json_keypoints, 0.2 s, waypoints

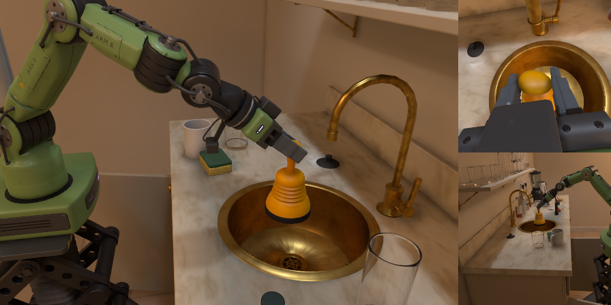R 581 -217 168, 77 5 -63, 7 -100 0, 44. Camera 362 -807 468, 14 88 -45, 99 -16 -1
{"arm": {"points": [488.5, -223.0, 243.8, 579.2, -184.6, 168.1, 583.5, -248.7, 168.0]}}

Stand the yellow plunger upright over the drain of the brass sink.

{"arm": {"points": [493.6, -238.8, 193.2, 584.7, -205.3, 117.5, 588.4, -259.7, 117.5]}}
